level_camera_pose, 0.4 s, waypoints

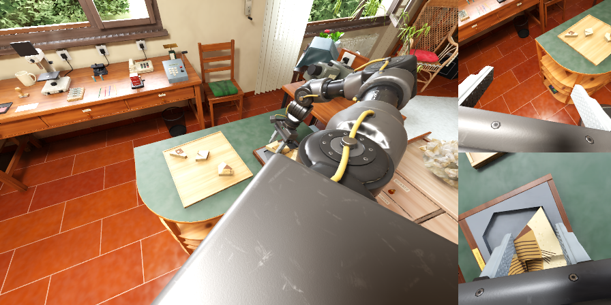R 219 618 580, -32 94 -10, -28 0 96, 58. L -543 209 46, 6 59 80, 91 30 -29, 110. Base. Head -52 49. Camera 692, 0 75 66, 100 0 0
R555654395468594490472500596058 L364552262506559580591530471110 B500500500 E500500

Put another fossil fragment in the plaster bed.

R555655395468594490472500596048 E501500
